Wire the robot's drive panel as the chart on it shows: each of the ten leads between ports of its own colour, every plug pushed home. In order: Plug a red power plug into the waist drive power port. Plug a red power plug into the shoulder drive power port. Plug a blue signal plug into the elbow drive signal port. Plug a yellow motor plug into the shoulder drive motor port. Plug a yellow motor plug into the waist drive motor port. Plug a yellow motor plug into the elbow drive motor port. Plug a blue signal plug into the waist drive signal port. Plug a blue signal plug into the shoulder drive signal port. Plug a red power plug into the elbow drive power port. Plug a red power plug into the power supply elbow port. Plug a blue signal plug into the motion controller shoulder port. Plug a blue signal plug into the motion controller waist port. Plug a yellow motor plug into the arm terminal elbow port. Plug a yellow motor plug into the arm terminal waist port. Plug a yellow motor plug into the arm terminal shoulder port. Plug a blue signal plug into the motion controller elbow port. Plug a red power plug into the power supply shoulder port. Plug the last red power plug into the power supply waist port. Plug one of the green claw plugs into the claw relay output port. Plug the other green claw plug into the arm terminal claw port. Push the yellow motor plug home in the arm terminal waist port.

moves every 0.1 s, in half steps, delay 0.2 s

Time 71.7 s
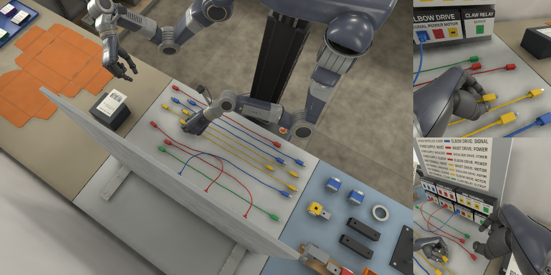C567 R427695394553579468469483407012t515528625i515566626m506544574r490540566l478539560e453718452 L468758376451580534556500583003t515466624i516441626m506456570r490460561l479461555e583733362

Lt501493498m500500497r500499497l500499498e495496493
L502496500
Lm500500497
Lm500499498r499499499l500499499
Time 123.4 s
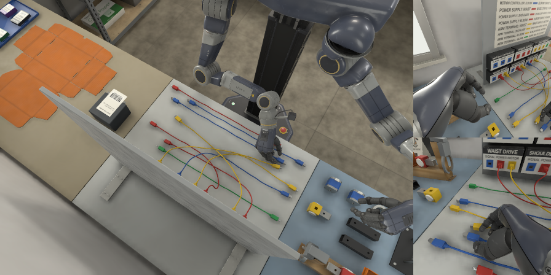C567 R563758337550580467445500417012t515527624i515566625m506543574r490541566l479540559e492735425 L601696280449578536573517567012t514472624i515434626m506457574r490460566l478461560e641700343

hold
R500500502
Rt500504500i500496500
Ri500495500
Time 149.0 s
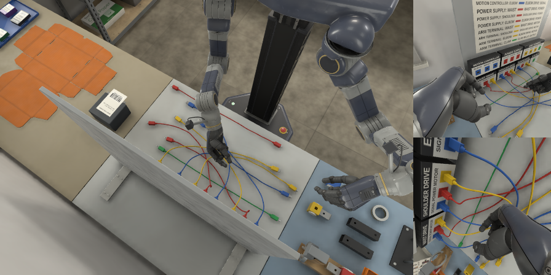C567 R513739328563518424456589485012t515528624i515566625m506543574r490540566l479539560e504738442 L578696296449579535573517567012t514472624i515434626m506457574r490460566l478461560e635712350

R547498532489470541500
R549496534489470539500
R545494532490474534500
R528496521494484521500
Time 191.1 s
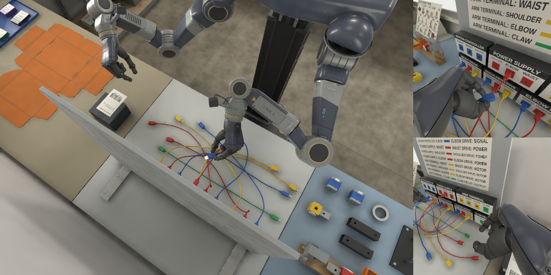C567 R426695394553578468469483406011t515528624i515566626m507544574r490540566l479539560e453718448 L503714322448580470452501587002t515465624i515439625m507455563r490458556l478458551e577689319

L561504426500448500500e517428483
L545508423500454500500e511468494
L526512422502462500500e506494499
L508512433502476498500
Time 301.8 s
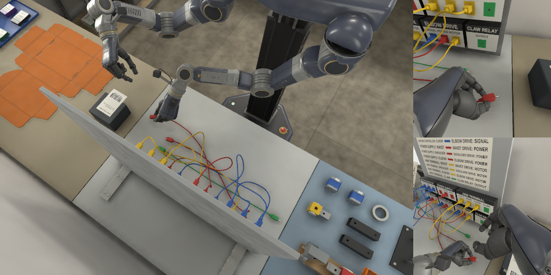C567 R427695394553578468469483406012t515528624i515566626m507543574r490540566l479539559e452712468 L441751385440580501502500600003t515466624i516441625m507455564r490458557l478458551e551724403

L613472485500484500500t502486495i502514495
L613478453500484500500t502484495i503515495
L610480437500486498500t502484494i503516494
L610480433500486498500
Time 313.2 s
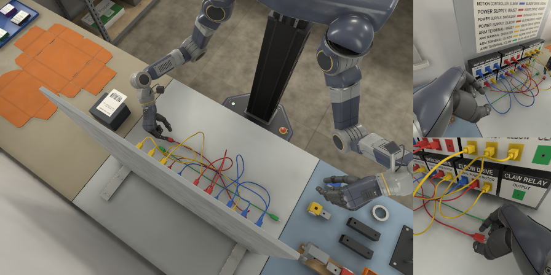C567 R451755361556580479465500406012t515528624i515566626m507543574r490540566l479539559e478733454 L579695295449579535572517567012t515472624i515434625m506456575r490460566l479461559e617718342

R499518496
R499514496
R499510496
hold
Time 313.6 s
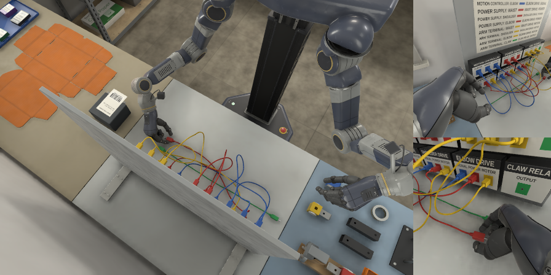C567 R451759359556580479465501406012t515528624i515566626m507543574r490540566l479539559e478733453 L579695295449579535572517567012t515472624i515434625m506456575r490460566l479461559e617718342

R500500502
Rt500504500i501495500
Rt500505500i501494500
Ri501494500
Rt500505500i500494500
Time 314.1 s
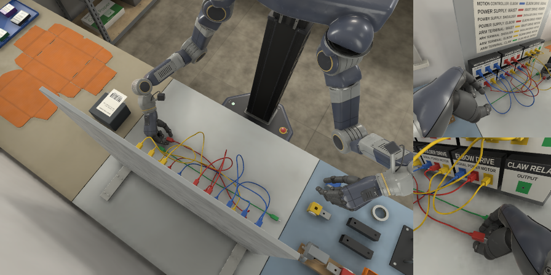C567 R451760359556580479465501406009t515530624i515564626m507543574r490540566l479539559e478733453 L579695295449579535572517567012t515472624i515434625m506456575r490460566l479461559e617718342

Rt500501499i500498499
Rt501507498i501492497m500500499r500500499
Rt501513496i502486495m500500497r500500497l500500497
Rt502518494i503483494l501500497
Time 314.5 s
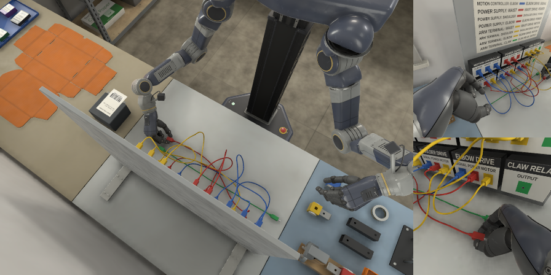C567 R451760359556580479465501406004t515532624i516560625m507544574r490540566l479539559e478733453 L579695295449579535572517567012t515472624i515434625m506456575r490460566l479461559e617718342

R503500504m500500497r500500497
R514496512500502498500m500500497r500500497l501501498
R530494521500504500500m500500497l501500498
R547494534500506500500i502483494m500500497r500500497l500500498
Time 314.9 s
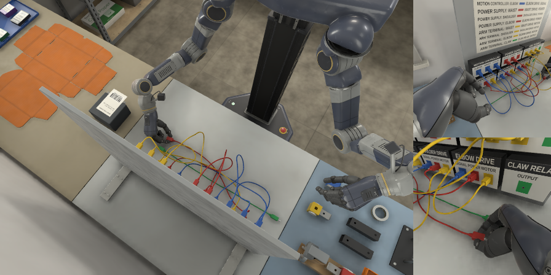C567 R451760359556580479464501407003t515534624i516559625m507544571r490540563l479539556e480734454 L579695295449579535572517567012t515472624i515434625m506456575r490460566l479461559e617718342

R561494542500510500500m500500497r500500497l500500498
R562494539498514500500
R560494538498516500500m500500497r500501497l500501498
R558496538502518500500e642476421
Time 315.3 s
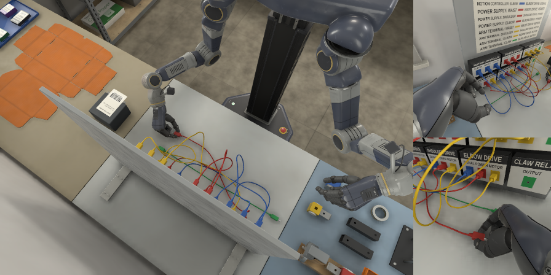C567 R462758367555580475458500409003t515534624i516559626m507544567r490540559l479540554e507739447 L579695296449579535572517567012t515472624i515434625m506456575r490460566l479461559e617718342

R556500538502518500500e621462449
R552504539502518500500m500501498r500501499l500501499
R541506533502516500500
R531508525502514500500
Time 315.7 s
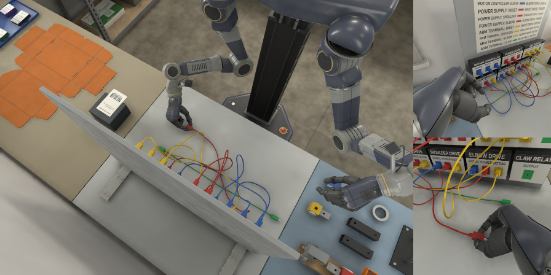C567 R476758375550580465443500418003t515534624i516559626m507544564r490541557l479541552e537730433 L579695295449578535572517567012t515472624i515434625m506456575r490460566l479461559e617718342

R523506516502510500500r499501499
R515506514502508500500t501514496i502486495
R508504509t500505499i501495499r500501500
R503500504t500499500i500501500r501499500
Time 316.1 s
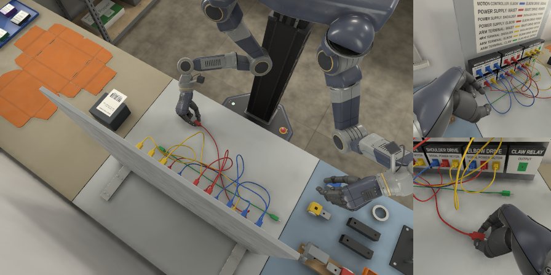C567 R481759378546580462436500423003t515534624i516559626m507545563r490542556l478541551e548723430 L579695295449578535572517567012t515472624i515434625m506456575r490460566l479461559e617718342

Rt500498500i500502500
Rt500497500i499503500
Rt500496500i499504500
Rt500496500i499505500m500501503r499500503l500499501
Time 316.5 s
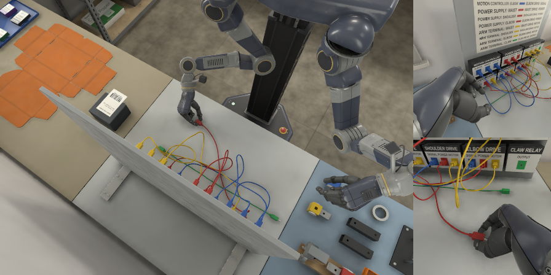C567 R481759379546580462436501423007t515531624i516561626m507545563r491541556l478541551e548723430 L579695295449579535572517567012t515472624i515434625m506456575r490460566l479461559e617718342

Rt500498500m500500505r499499503l500498505
Rm500497506r500499507l500499504
Rm499499506l500499503
Ri500499499m499501504l501500502
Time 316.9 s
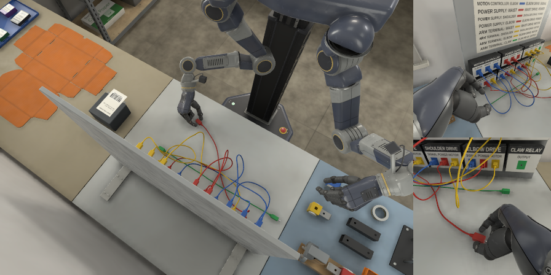C567 R481759379546580462436501423013t515528624i515566626m507545567r490540559l478540554e548723430 L579695295449578535572517567012t515472624i515434625m506456575r490460566l479461559e617718342

R497486505m500501504r500500502
R495472507m500500502r500500502l500500502
R493468507m500500502l500500502
R493470507m500500502e489506496
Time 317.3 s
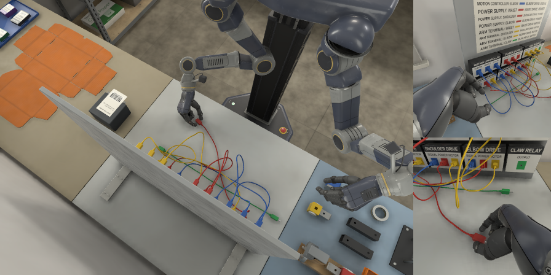C567 R481757379546580462436501423013t515528624i515566625m506544572r491540564l479540557e547723430 L579695295449578535572517567012t515472624i515434625m506456575r490460566l479461559e617718342

R497480505l500500501
Rl500500501
hold
hold
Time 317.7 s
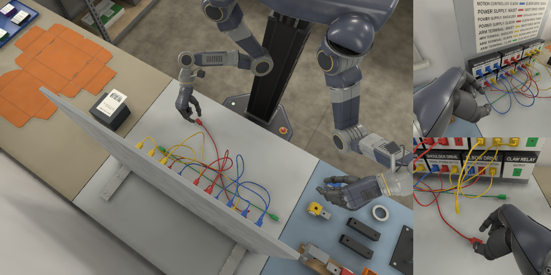C567 R480752380546580462436501423012t515528624i515566625m507544574r491540566l478540559e546724429 L579695295449578535572517567012t515472624i515434625m506456575r490460566l479461559e617718342

hold
hold
R499500504
hold
R498500502
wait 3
Le521496506
Le543492514
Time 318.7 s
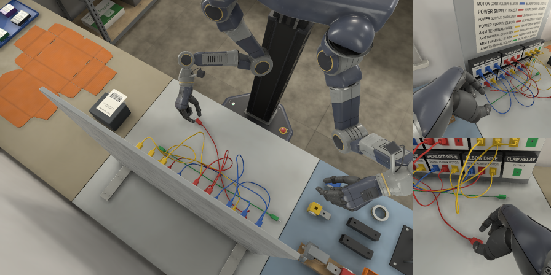C567 R480752380546580462436501423012t515528624i515566625m507544575r491540566l478540559e546724429 L579695295449578535572517567012t515472624i515434625m506456575r490460566l479461559e617718342

Le552486519
Le555482520
Le555480520
Le553476521
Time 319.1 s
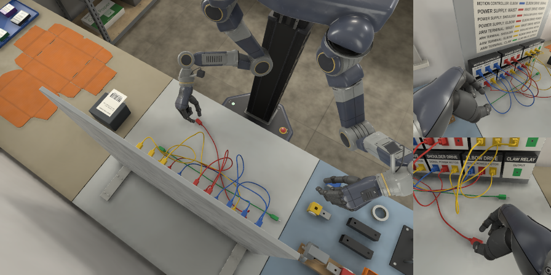C567 R480752380546580462436501423012t515528624i515566625m507544575r491540566l478540559e546724429 L579695295449579535572517567012t515472624i515434625m506456575r490460566l479461559e628715346

Le553472521
Le553468521
Le552462519
Le550458519
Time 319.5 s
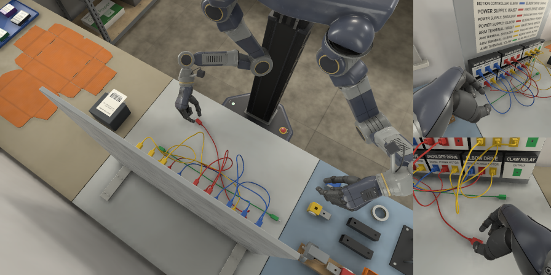C567 R480752380546580462436501423012t515528624i515566625m507544575r491540566l478540559e546724429 L579695295449579535572517567012t515472624i515434625m506456575r490460566l479461559e640709351

Le548454520
Le544450518
Le529464513
hold
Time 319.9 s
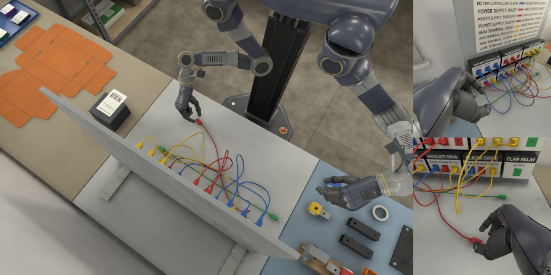C567 R480752380546580462436501423012t515528624i515566625m507544575r491540566l478540559e546724429 L579695295449579535572517567012t515472624i515434625m506456575r490460566l479461559e651699355

hold
R496478503 L471512528
R493452505 L441530554502500498500e494530523
R481428510498498500500 L424540571503500495500e493534528
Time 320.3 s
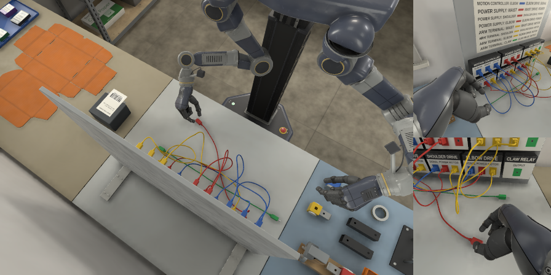C567 R480752380546580462436501423012t515528624i515566625m507544575r491540566l478540559e545725430 L578696296449579535572517567012t515472624i515434625m506456575r490460566l479461559e651699357

R470414512496494501500 L417542578e489536527
R457420512494492501500e382558534 L422538573502500498500
R446432516494490501500e358550559 L434532563502498498500
R442440517494488501500 L439532556502498498500
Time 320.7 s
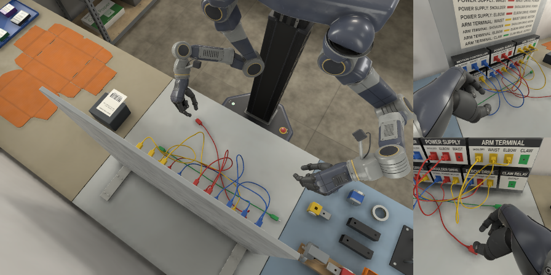C567 R475735382546580462438499422012t515528624i515566625m507544575r491540566l478540559e528734435 L561705311451579537573514567012t515472624i515434625m506456575r490460566l479461559e649706362

R440446519494486501500 L439532556502500498500
R436450518494486501500e357486598 L440530558502500498500
R432448519492486501500e369468583 L438532558504500497500
R419438521492484503500 L429538566503500495500
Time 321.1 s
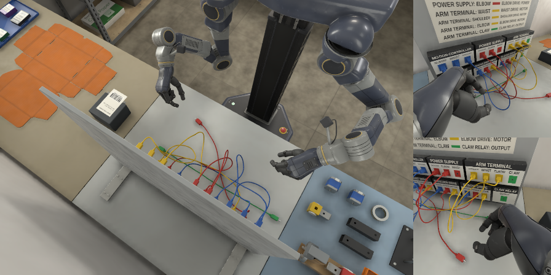C567 R462723385549580464446495416012t515528624i515566625m507544575r491540566l478540559e494737455 L547712324452579538572511568012t515472624i515434625m506456575r490460566l479461559e645712364

R406428521491482504500 L419544576503500495500
R403424524489482504500 L411546582
R407426523489482504500 L411546582502498498500
R420434521491484504500 L413544581503498495500
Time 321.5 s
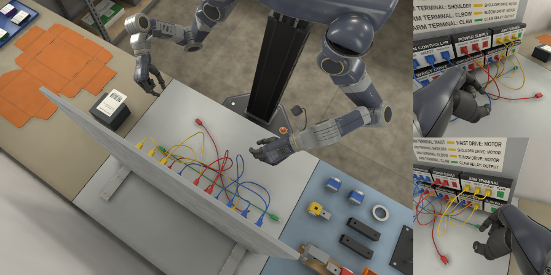C567 R443708390551579467458490410012t515528624i515566625m507544575r491540566l478540559e465724467 L530722339455579540573507568012t515472624i515434625m506456575r490460566l479461559e637719363

R438448516494488503500 L413544581
R467470508496492503500 L413546579501500496500
L415546577501500496500
L421550568502498498500
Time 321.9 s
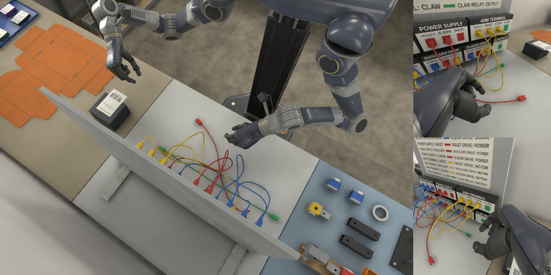C567 R427695394553579468468484407012t515528624i515566625m507544575r491540566l478540559e452712467 L510732357456580542573504569012t515472624i515434625m506456575r490460566l479461559e619730364

R504500501500502500500 L431554554502498498500
L447552534
L464544517
L484524503500498500500
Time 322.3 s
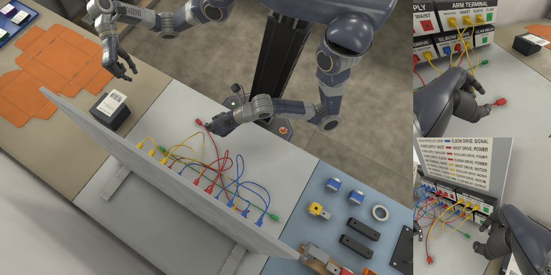C567 R426695394553579468469483407012t515528624i515566625m507544575r491540566l478540559e452713467 L491745372459580544573500569012t515472624i515434625m506456575r490460566l479461559e604737375

hold
L504500497500500500500
hold
hold
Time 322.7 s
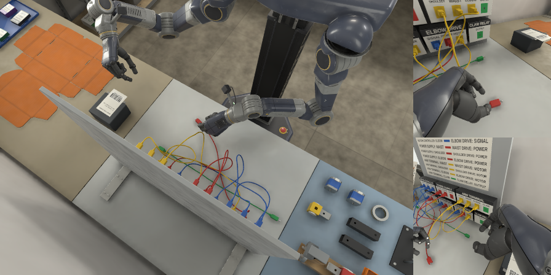C567 R426695394553579468469483407012t515528624i515566625m507544575r491540566l478540559e452713467 L489748373458580543572500569012t515472624i515434625m506456575r490460566l479461559e602737378

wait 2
R504498499 L504498499
R506498499
L504498499
hold
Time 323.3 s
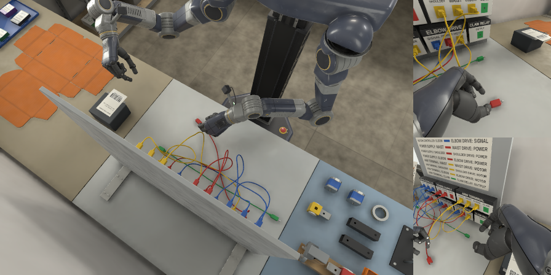C567 R427695394553579468469483407012t515528624i515566625m507544575r491540566l478540559e452713467 L489748373459580543572500569012t515472624i515434625m506456575r490460566l479461559e602737377

hold
L502502502
L497516507
L490532512
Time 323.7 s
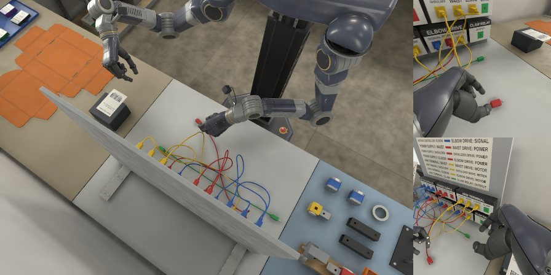C567 R427695394553579468469483407012t515528624i515566625m507544575r491540566l478540559e452713467 L489748373459580544572500569012t515472624i515434625m506456575r490460566l479461559e602737377

L488536512
L488534512
L492526510
L494520509
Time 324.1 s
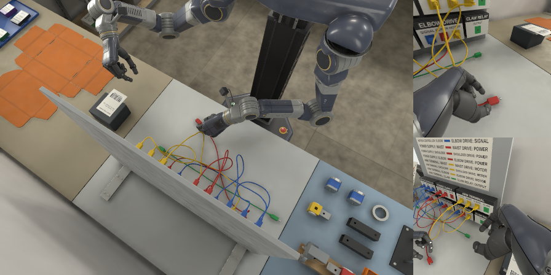C567 R427695394553579468469483407012t515528624i515566625m507544575r491540566l478540559e452713467 L486756375459580544572500569012t515472624i515434625m506456575r490460566l479461559e602737377

L497516507
L499510504
L500506502
hold
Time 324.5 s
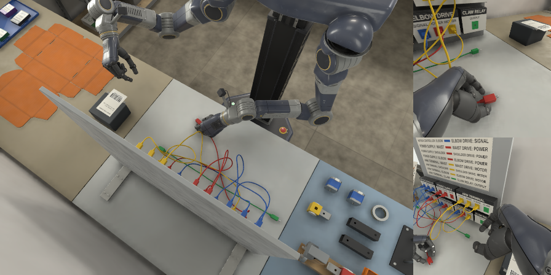C567 R427695394553579468469483407012t515528624i515566625m507544575r491540566l478540559e452713467 L485759376459580544572500569012t515472624i515434625m506456575r490460566l479461559e602738378

hold
Lt500497500i500504500
Lt500496500i500505500
Lt500496500i501505500
Lt500496500i501505500
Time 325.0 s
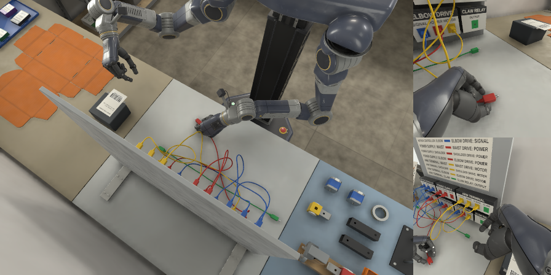C567 R427695394553579468469483407012t515528624i515566625m507544575r491540566l478540559e452713467 L485760377459580544572500569008t515470624i515437625m506456575r490460566l479461559e602738378

Lt500496500i501505500
Lt500498499i500503499
Lt500492498i501509497m500500498r500499499l500500499
Lt501486496i502514495m500500497r500500497l500500497
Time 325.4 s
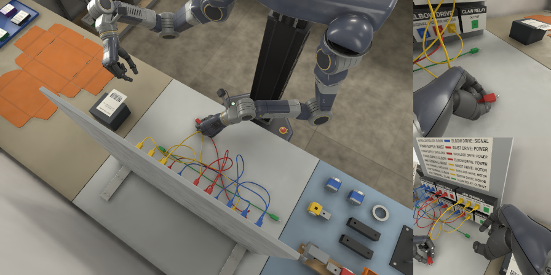C567 R427695394553579468469483407012t515528624i515566625m507544575r491540566l478540559e452713467 L485760377459580544572500569005t515468625i516440626m506456575r490460566l479461559e602738378

Lt500491498i501509498m500500497
L502494500m500500497r500500497
L502486500m500500497r500500497l501499498
L502472502t501491498m500500497l501499498
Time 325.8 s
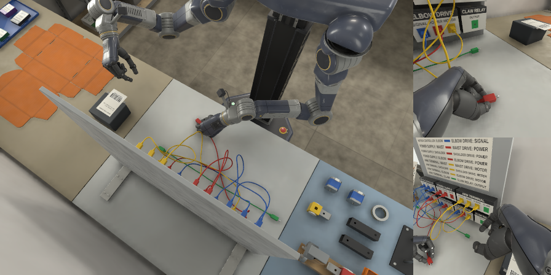C567 R427695394553579468469483407012t515528624i515566625m507544575r491540566l478540559e452713467 L485759376459580543572500569004t515467624i516441626m506456571r490460563l479461557e602738379

L503464504m500500497r500500497l500499498
L504474501
Lt501490497i502509497m500500497r500499497l500500498
hold
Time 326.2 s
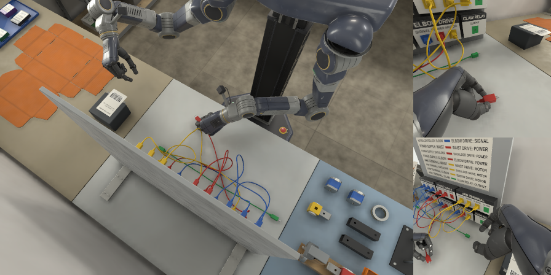C567 R427695394553579468469483407012t515528624i515566625m507544575r491540566l478540559e452713467 L485753377459580544572500569004t515467625i516441626m507456568r491460560l479459554e599738385

Lm500500497l500499498
Li501510497r499499499
L502500502
hold
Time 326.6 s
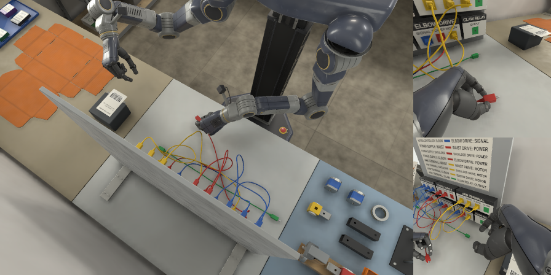C567 R427695393553579468469483407012t515528624i515566625m507544575r491540566l478540559e452713467 L485753376459580544572500569004t515467624i516441626m507456565r490459557l478459552e599738385

hold
hold
hold
hold
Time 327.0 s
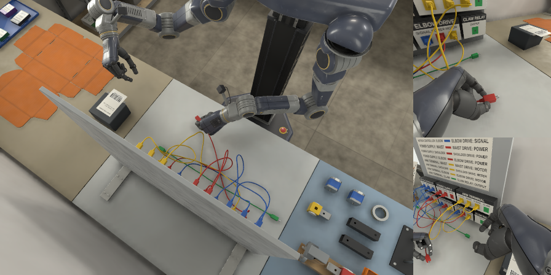C567 R427695394553579468469483407012t515528624i515566625m507544575r491540566l478540559e452713467 L485753377459580544572500569004t515467624i516441626m507456564r490458557l478458552e599738385

hold
Le504498487
Le505498473
L502494500e504498469
L503466493500492500500e495498464
L504436489500484500500e482494448
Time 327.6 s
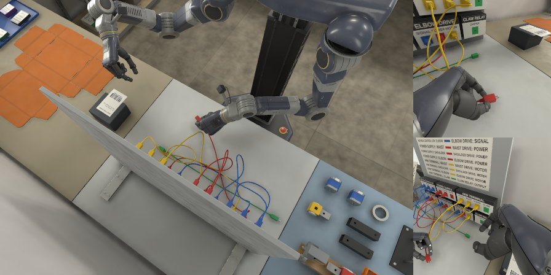C567 R427695394553579468469483407012t515528624i515566625m507544575r491540566l478540559e452713467 L485753377459580543572500569004t515467624i516441626m507456564r490458557l478458552e600738380

L502416475500474500500e466488427
L496406456500460500500t501489497i502511496m500499499r500499499e445480411
L494412446498450502500t500488497i502513496l500500499e431472415
L493426442498448502500t501486496i503515495r500499499
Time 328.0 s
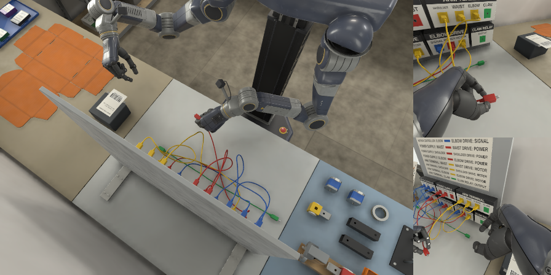C567 R427695394553579468469483407012t515528624i515566625m507544575r491540566l478540559e452713467 L484739371453580536560500580004t515467624i516441626m507456564r490458557l478458552e592735365

L493440440500448500500t501484495i502516494m500500499
L491452441500448500500t502482494i503518493
L493464440500448500500t503481494
L493474442500446500500t503482494
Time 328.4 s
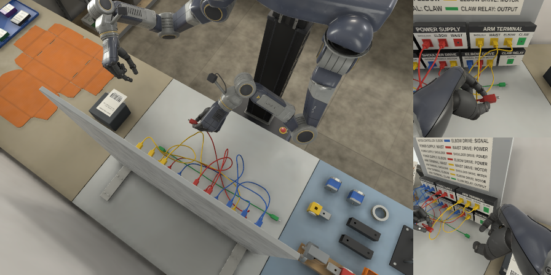C567 R427695394553579468469483407012t515528624i515566625m507544575r491540566l478540559e452713467 L482723357442580514524500597004t514467625i516442626m507455563r490457556l478458551e576728354

L496480448498446500500
L500486455498448500500e448470491
L503492461500448500500t502488496i500513495r500499499e450470495
L505492462500448500500t502491498i499509497e449486524
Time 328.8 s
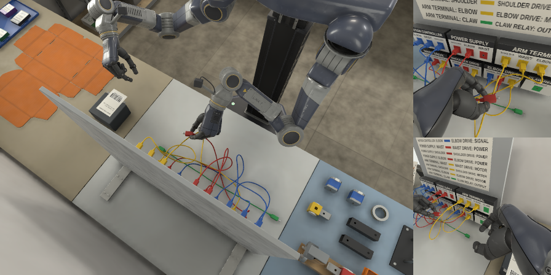C567 R427695394553579468469483407012t515528624i515566625m507544575r491540566l478540559e452713467 L480718344441580490483501599003t514466624i518441626m507455563r490457556l478458551e563722351

L504490467498450500500i500509497e452510568
L505492473498456500500t503489497i502510497r500500501e454516594
L507494474500456500500t502487496i502512496e456506592
L506492468498452500500t502485495i502514495e450488580
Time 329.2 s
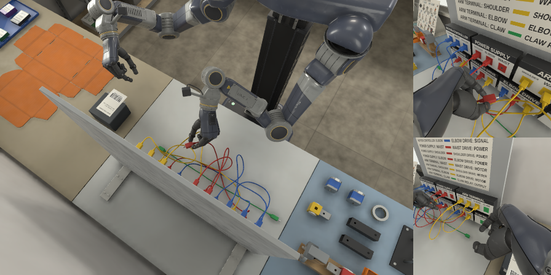C567 R427695393553579468469483407012t515528624i515566625m507544575r491540566l478540559e452713467 L481716335449580468447500585004t514467625i516441626m507455563r490457556l478458551e552722363

L503492463498452498500t502484495i503516494e445474565
L494498454500458500500t502482494i503518493r500500499e446462540
L484504448500466500500t502484495i503516494e453458521
L481510451498480500500t501486496i501514495e465464510
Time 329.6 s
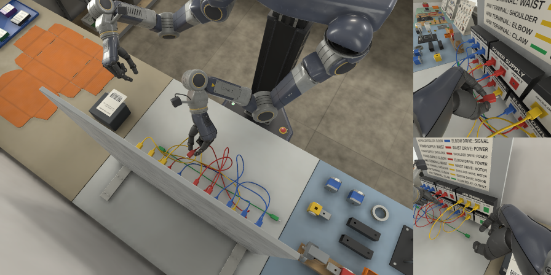C567 R427695394553579468469483407012t515528624i515566625m507544575r491540566l478540559e452713467 L482715327464580452421501561004t515467625i517441626m507455563r490457556l478458551e541717377

L481514461498492500500t502484495i502516494e478476504
L487510472t502482494i502517493e487484498
L492506481
L496502491t502487496i502512496
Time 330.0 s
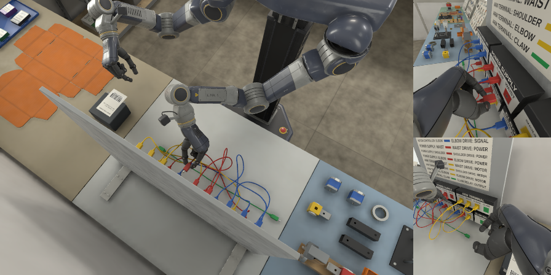C567 R427695393553579468469483407012t515528624i515566625m507544575r491540566l478540559e452713467 L477718317471580447413501550004t514467625i516441626m507455563r490457556l478458551e535711379

Lt501491497i501509497
hold
Lm500500501
L504500501r500500501
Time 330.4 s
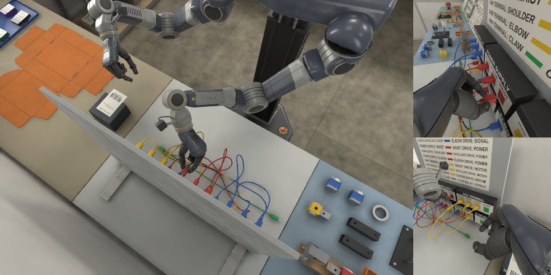C567 R427695394553579468469483407012t515528624i515566625m507544575r491540566l478540559e452713467 L476718315471580447413501550004t514467625i516441626m507455563r490457556l478458551e535710378

L504500499
L502498498504500499500
L500498498
L500498498504498499500
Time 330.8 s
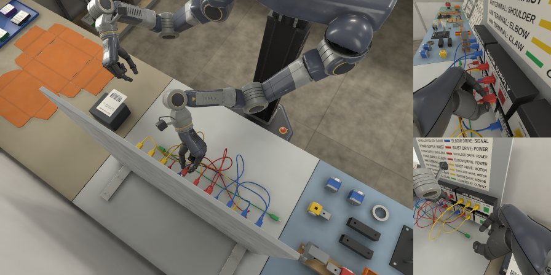C567 R427695394553579468469483407012t515528624i515566625m507544575r491540566l478540559e452713467 L476718315471580447414501550004t514467624i516441626m507455563r490457557l478458551e535710378

L502500498504500499500
L501498496504500497500
L501498496
L499498496
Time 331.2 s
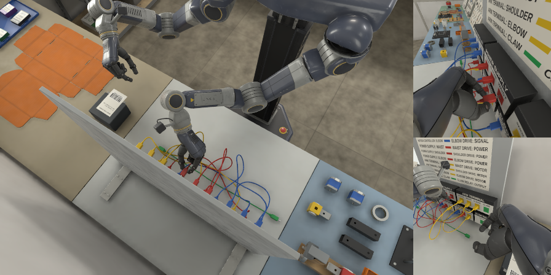C567 R427695394553579468469483407012t515528624i515566625m507544575r491540566l478540559e452713467 L475718314472582450413501550004t514467624i516441626m507455563r490457557l478458551e533708377

L499498496
L497498494
Lt502489498i502510497
Lt503488497i502512496r500500499
